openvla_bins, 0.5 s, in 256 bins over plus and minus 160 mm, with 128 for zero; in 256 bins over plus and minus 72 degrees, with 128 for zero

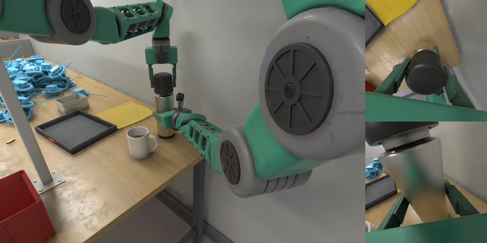R -77 -40 882, -46 -23 85, 88 -24 41, 74. L -73 -139 818, 1 87 49, 100 -3 3, 72. Camera 504, -2 -87 -49

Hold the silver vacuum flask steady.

126 128 128 128 119 123 157 129 129 128 129 198 168 154
